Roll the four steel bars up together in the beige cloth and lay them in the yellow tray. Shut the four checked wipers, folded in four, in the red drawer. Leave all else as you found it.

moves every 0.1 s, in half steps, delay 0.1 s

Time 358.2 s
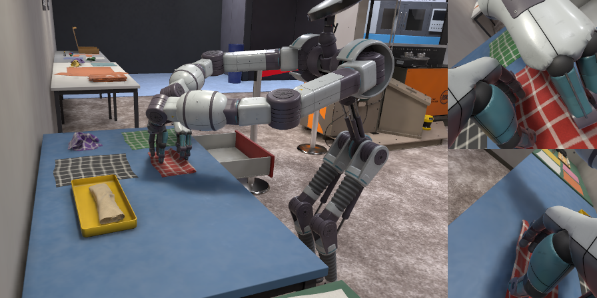C520 R462645626495600498536500407063t521516653i530600655m506600655e490565752 L439645615499600499536500407064t521484653i530400655m506399654e553580566

R485510496 L502512499
R485508496 L500510500
R490508498 L500510500
R497510499 L500508500
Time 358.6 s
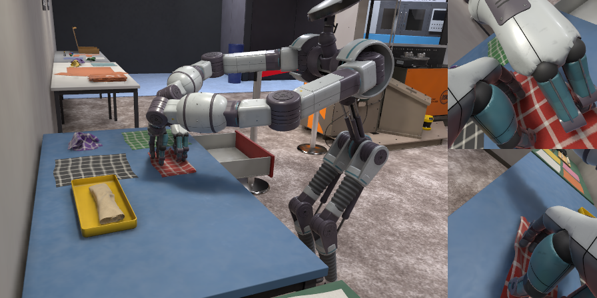C520 R459647625496600499536500407063t521516653i530600655m506600655e490567749 L439647615499600499536500407064t521484653i530400655m506399654e553581566

R500512500 L500508500
R500510500e498500496 L500508500
R500510500e498498496 L500510500
R500510500 L500510500
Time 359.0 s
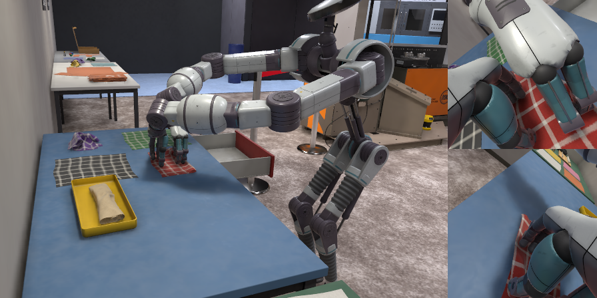C520 R459650625496600499536500407063t521516653i530600655m506600655e490568749 L439649615499600499536500407064t521484653i530400655m506400654e553582566

L500512500
hold
L499510498500500500500
hold
Lt500499501m499500501
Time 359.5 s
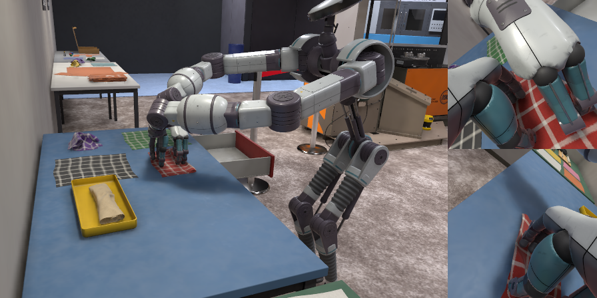C520 R460650625496600498536500407063t521516653i530600655m506600655e490568749 L439649615498600499536500407064t521485653i530400655m506400654e554582566

hold
Ri500501500
L499512498
hold
Ri501501500
Lm500499501
hold
Rt501499501
hold
Lt500500499m500499500
R498508501
R498510501t501499500i499500500
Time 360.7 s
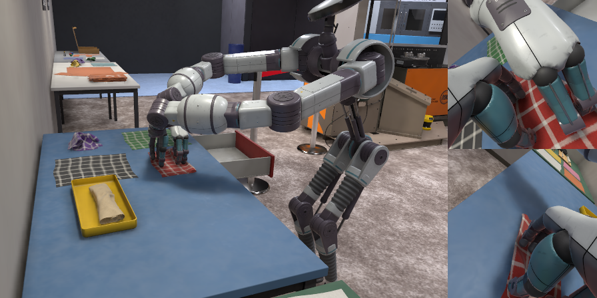C520 R460650625496600499536500407064t521516654i530600655m506600655e490568749 L439649615498600499536500407064t521484653i530400655m506400654e554582566

Lm501499501
Lt500499500
R498510501499500498500
hold
Ri500499500m500499500 Lt500498501i500501500m500500501
Rt500504500i500496500m500495500 Lt500495501i500505500m500504500
Ri500495500 Lt500495500m500505500
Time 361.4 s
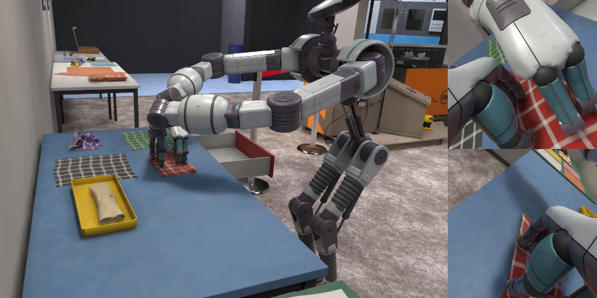C520 R460650625496600499536500407062t521516654i530599655m506599655e490568748 L439649615498600499536500407063t521484653i530401655m506400655e554582566

Ri500495500m500495500 L500512500t500495500i500505500m500505500
Rt500505500i500495500m500495500 Lt500495500i500506500m500505500
Ri500495500m500495500 Lm500505500
Ri500495500m500495500 Lt500495500i500506500m500505500
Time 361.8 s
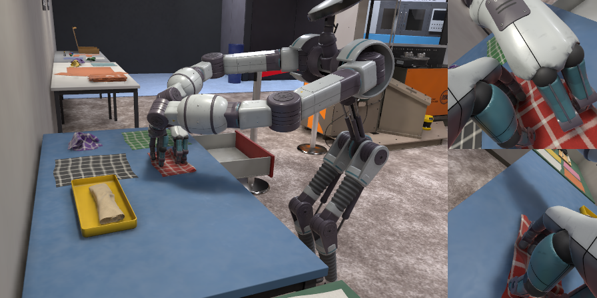C520 R460650625496600499536500407052t521519654i529593655m506591655e490568749 L439649615498600499536499407052t521481653i530409655m506408654e554582566

Rt501505500i500495500m500495500 Li500506500m500505500
Rt501505500i500495500m500495500 Lt501495500i500506500m500504500
Rt501506500i500495500m500495500 Lt501494500i500506500m500504501
Rt501506500i500494500m500495500 Li500506500m499504501
